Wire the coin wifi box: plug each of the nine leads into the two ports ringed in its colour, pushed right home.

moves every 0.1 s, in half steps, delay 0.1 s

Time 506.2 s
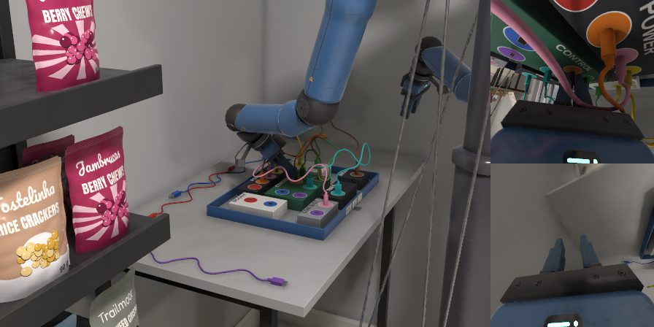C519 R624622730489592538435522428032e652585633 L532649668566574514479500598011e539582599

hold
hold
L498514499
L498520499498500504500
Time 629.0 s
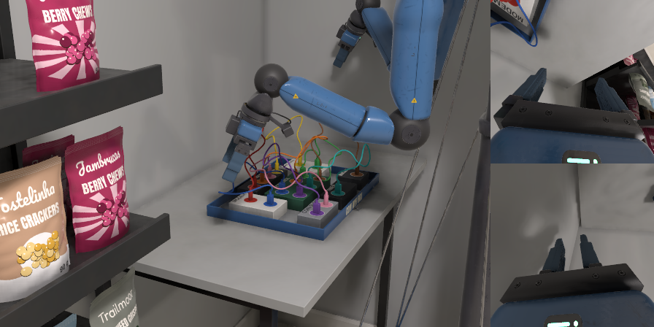C519 R575589773471585543458529414032e625591697 L486621591457590503505505400094e587593586

L482516476497494501500
hold
hold
hold
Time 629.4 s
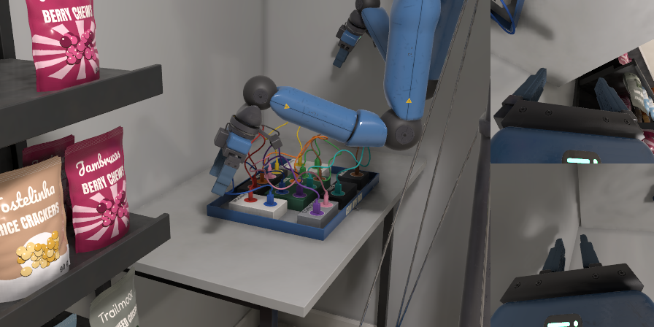C519 R575589773471585543458529414032e625591697 L481625585457590500510504401094e584593586

hold
hold
hold
hold
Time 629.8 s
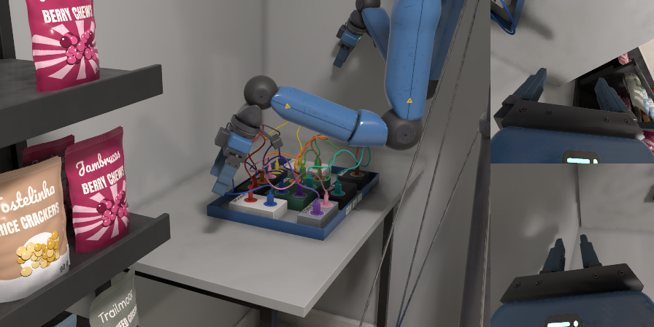C519 R575589773471585543458529414032e625591697 L481625585456590499510504401094e584593586

hold
hold
hold
hold
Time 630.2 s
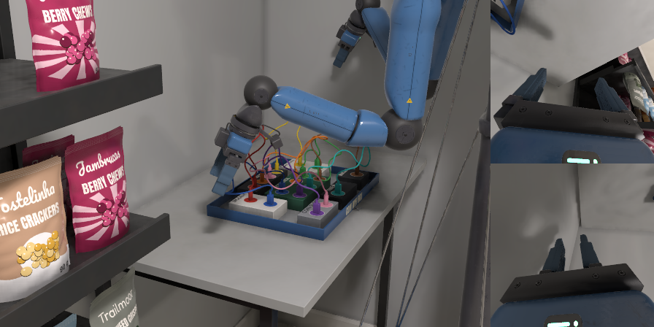C519 R575589773471585543458529414032e625591697 L481625585456590499510504401094e584593586

done
